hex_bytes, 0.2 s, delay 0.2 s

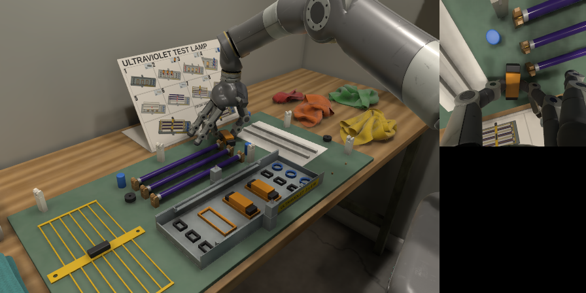R 29 516 975, -4 100 -2, -93 -5 -37, 21, tips 0 -24 175, 30 109 170, 0 20 177, -30 109 169. Base. Camera 565, 1 50 86, 100 -1 0

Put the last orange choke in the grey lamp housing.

83D82A6567FF7FB7E2F538008008008007F380C800800800800800800800800800
